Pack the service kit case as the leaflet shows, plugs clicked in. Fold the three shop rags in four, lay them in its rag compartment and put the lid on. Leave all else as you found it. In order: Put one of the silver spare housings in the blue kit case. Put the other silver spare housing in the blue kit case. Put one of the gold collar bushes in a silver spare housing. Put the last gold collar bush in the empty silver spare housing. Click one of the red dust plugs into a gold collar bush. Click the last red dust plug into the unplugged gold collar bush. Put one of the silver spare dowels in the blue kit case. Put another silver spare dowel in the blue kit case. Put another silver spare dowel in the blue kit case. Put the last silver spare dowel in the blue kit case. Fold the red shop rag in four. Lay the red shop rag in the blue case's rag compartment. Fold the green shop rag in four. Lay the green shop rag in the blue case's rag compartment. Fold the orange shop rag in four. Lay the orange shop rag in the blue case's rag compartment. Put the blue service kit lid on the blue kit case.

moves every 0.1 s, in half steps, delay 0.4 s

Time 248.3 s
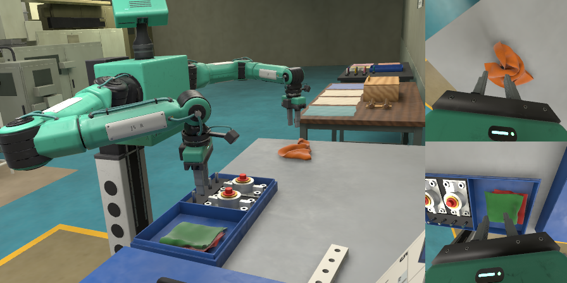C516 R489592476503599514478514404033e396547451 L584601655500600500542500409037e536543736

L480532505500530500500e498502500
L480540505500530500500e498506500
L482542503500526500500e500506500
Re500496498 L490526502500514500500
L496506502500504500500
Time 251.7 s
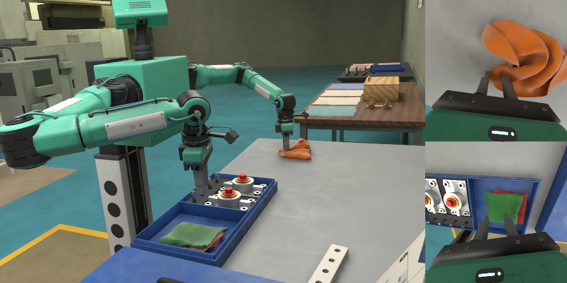C516 R489592476503599514478514404033e396546450 L576628657500600500495500400028e534548737

hold
L498506502500500500495
hold
L498506502500500500495
hold
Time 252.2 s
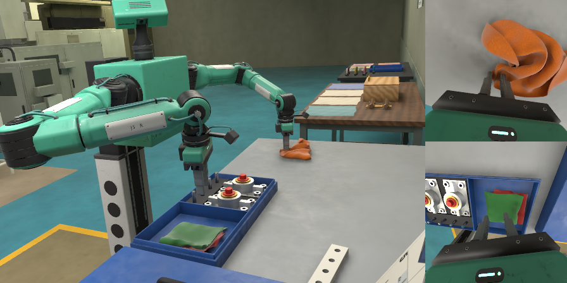C516 R489592476503599514478514404033e396546450 L576628657500600500495500400019e534548737

L498506502500500500497
hold
hold
hold
hold
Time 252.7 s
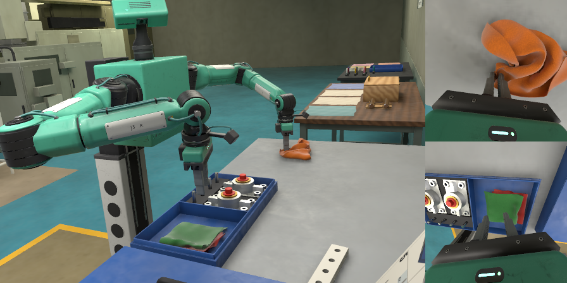C516 R489592476503599514478514404033e396546450 L576628657500600500495500400003e534548737

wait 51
R510492514502492496505 L498490502
R523486527506484490500 L498472500500498500500
R527484531506482488500 L498462496
R525484531506482490507 L496458496500498500500
R525484531506480490500 L496458496
R525484531506482488506 L498460496500498500500
R525484531508482488500 L498460496500496500500e506486494
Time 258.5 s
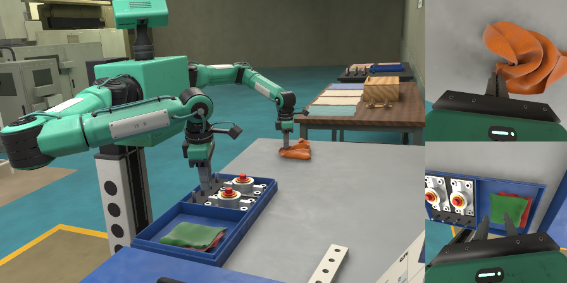C516 R493590479506598517486517403033e398547450 L576625657500600500496500400003e534548737

R525486531508482490500 L500458494500496500500
R525486531506482490500 L500456490500492500500
R525486531506482490504 L500454488500488500500
R525484531506482488500 L502448486500484500500
R525484529506482488500 L500448486500484502500
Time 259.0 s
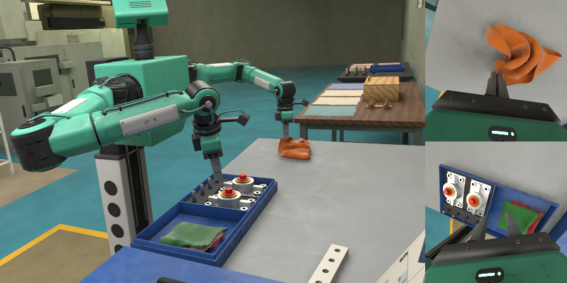C516 R500586488513596524506523403042e404548449 L576613655500600500498500400003e534545738

R523484529506482490500 L502448486500484500500
R523484531508482490505 L502448486500482500500
R525486531508482488500 L501448484500482500500
R525486531506482488500 L501448484500484500500
R523488533506482490500 L501446484500484500500
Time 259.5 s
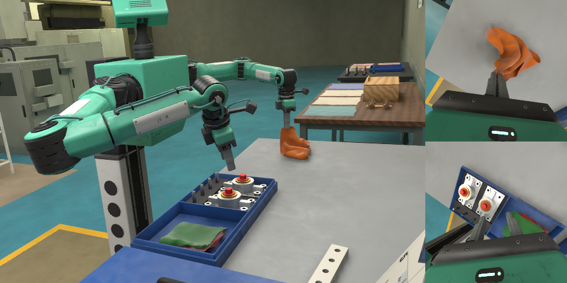C516 R507582496517593532525527407046e411550449 L576600651500600500511500401003e535542736

R523488533506482490504 L502446486500484500500
R521490531506482490500 L501450484500484500500
R521490533506482488500 L501450482500484500500e517482481
R521492531508486486500 L499450480500482500500e519478477
R519494531508488486500 L497450478500482500500
